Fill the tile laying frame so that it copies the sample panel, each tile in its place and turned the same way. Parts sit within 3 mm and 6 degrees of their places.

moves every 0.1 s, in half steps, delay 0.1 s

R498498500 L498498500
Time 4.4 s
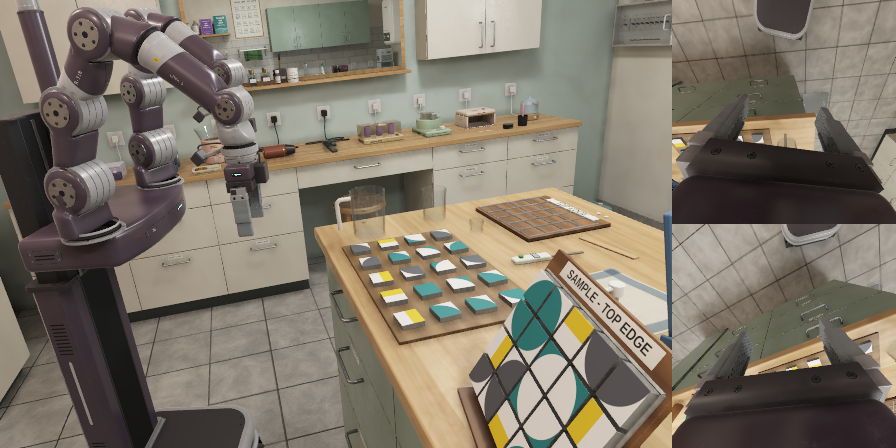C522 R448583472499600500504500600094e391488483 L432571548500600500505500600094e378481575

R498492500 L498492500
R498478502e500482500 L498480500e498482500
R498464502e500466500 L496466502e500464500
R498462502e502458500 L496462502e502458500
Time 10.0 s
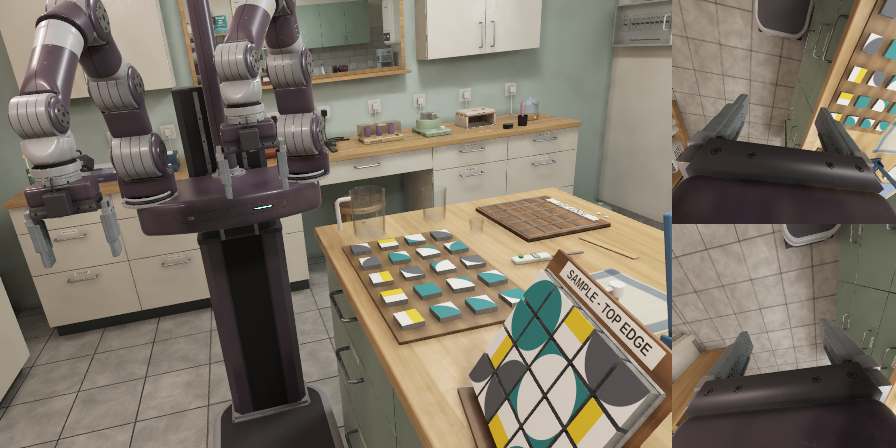C522 R386576430500600501597500523094e382480487 L455564465500600500598500522094e468473524

hold
E513502
E538507
E573513
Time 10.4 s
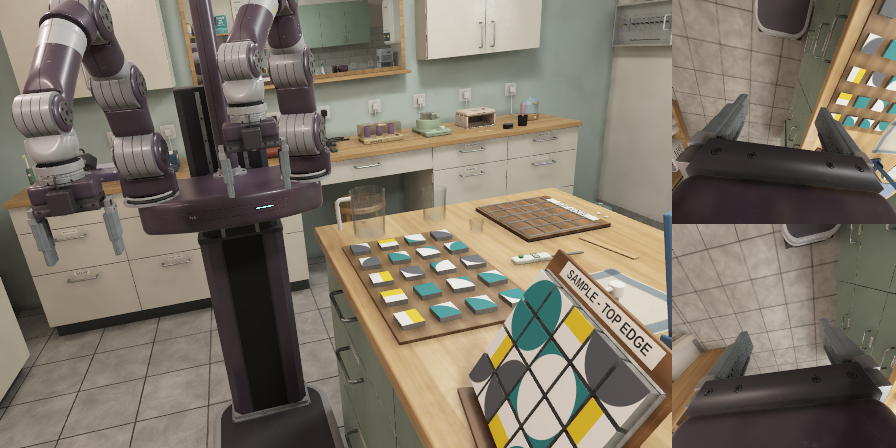C522 R387576430500600501597500523094e382480487 L456564465500600500598500522094e468473525

E606518
E630522
E642524
E639524
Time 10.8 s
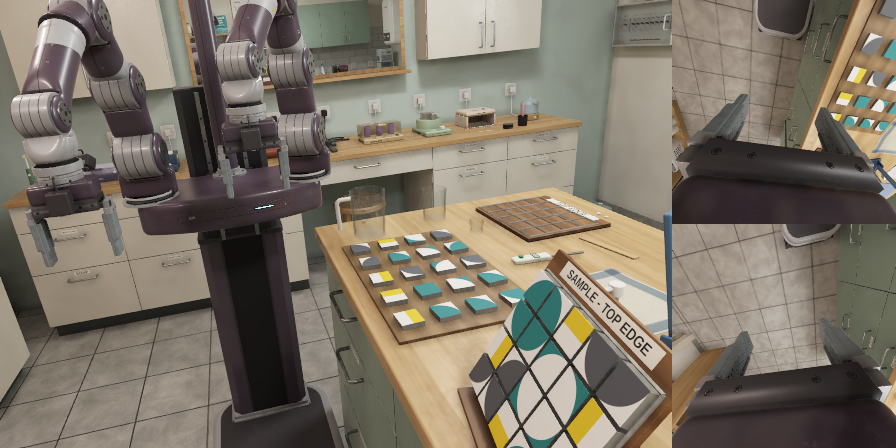C522 R387576430500600501597500523094e382480487 L456564465500600500598500522094e468473524

E622521
E592516
E555510
hold
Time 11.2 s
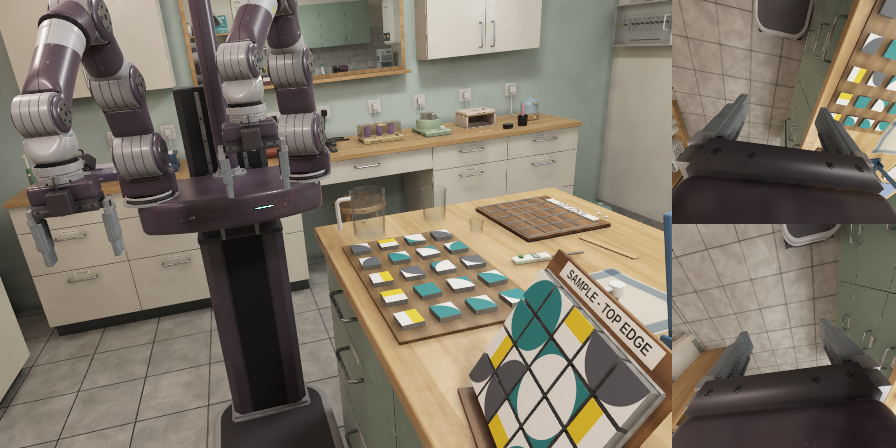C522 R387576430500600501597500523094e382480487 L456564465500600500598500522094e468473524

hold
hold
hold
hold
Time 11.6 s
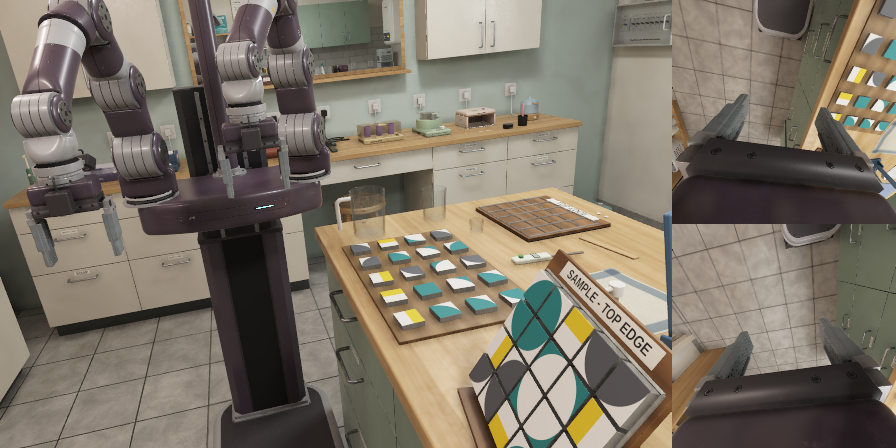C522 R387576430500600501597500523094e382480487 L456564465500600500598500522094e468473524

hold
L507502508500498500460
L521506515500494500460
L549514532500486500460
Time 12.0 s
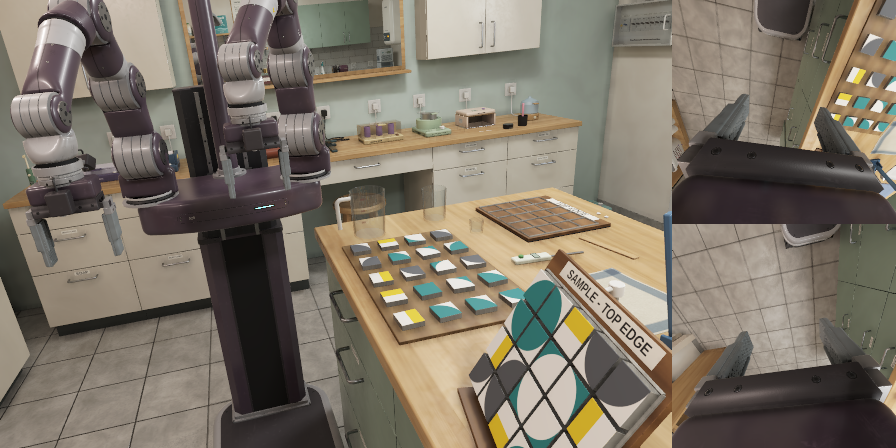C522 R387576430500600501597500523094e382480487 L457564466500600500597500523077e468473525

L578524551500476500460
L604534569499468498461
L619540578499464498500
L624542582499462498500
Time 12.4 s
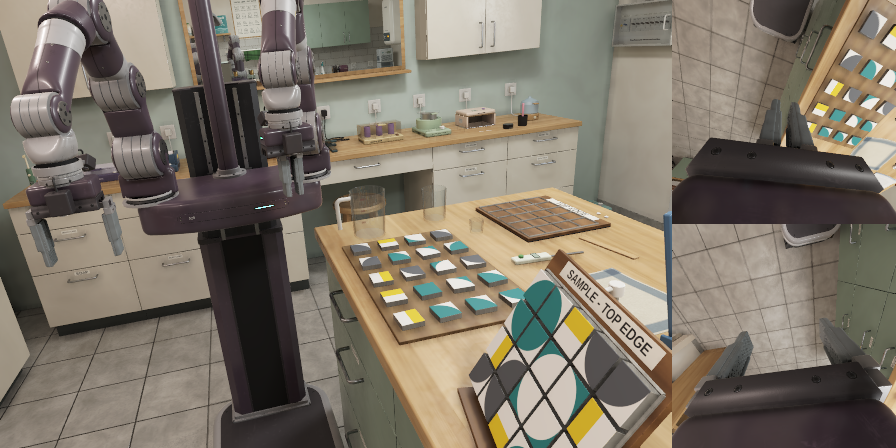C522 R387576430500600501597500523094e382480487 L474570476500600499592501540013e472472532

L624540582499462498500
L624540582500462496500
L625542584500462496500
L627542584500462496500
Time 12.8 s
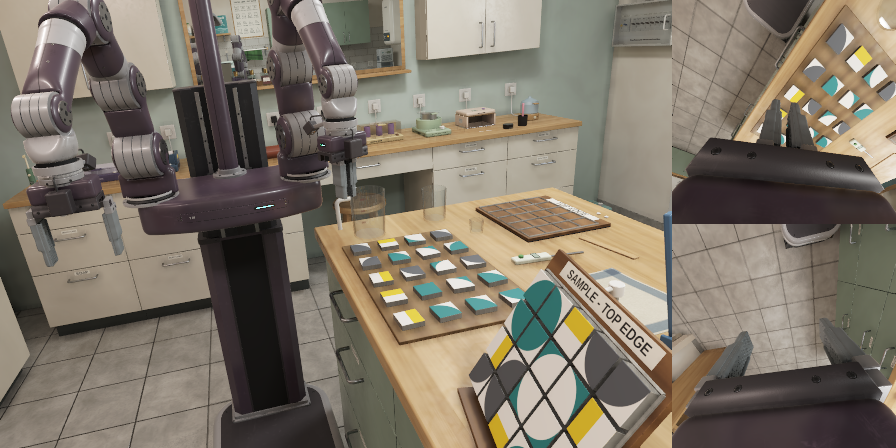C522 R387576430500600501597500523094e382480487 L500579493499600498577502563013e475473536

L627544584502462495500
L626544582502462495500
L626544582502462495500
L625542584502462495500
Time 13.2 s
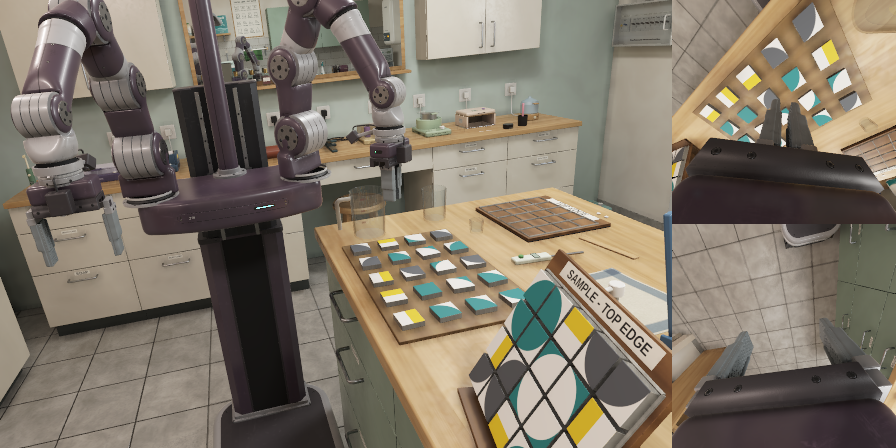C522 R387576430500600501597500523094e382480487 L523587507500600497560502580013e487475532

L625542584502462495500
L625544584504462494500
L625544584504462494500
L625544584502462495500
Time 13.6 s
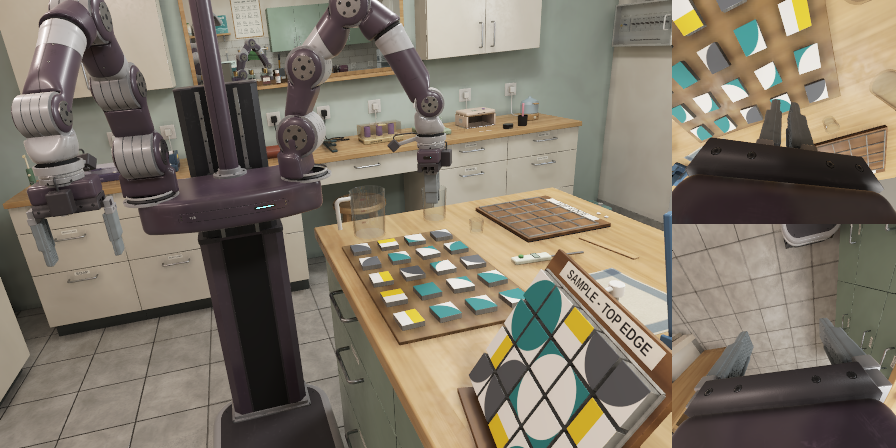C522 R387576430500600501597500523094e382480487 L549596524501600498536502593013e508483534

L626542582502462495500
L626542582502460495500
L624544581502462495500
L619544578503464497500
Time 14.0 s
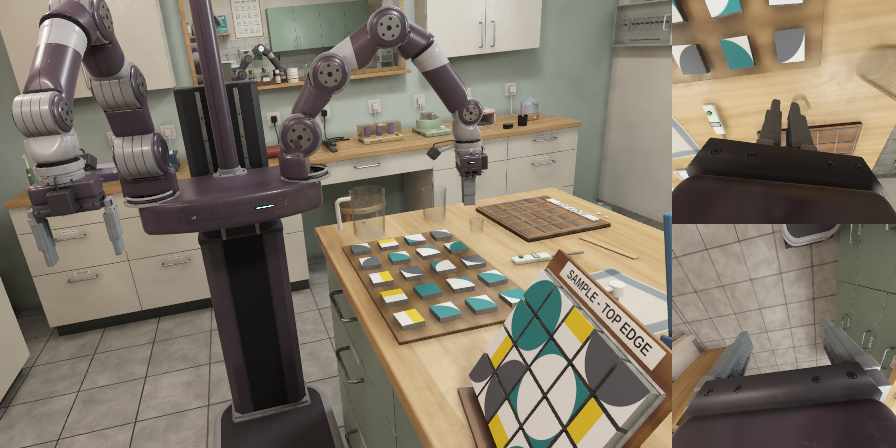C522 R387576430500600501597500523094e382480487 L578606543503600499506501600013e528496542

L611542575503466497500
L593538563500470496500
L573534549500476496500
L550524534502484495500
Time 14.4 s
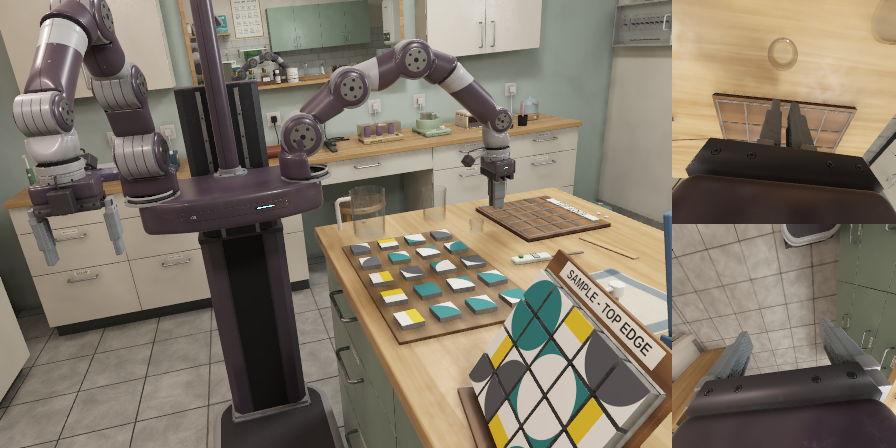C522 R388575430500600501597500523094e382480487 L600615557503600500483501599013e542514550

L532518522502490495500
L514510509501496497500
hold
L501498502
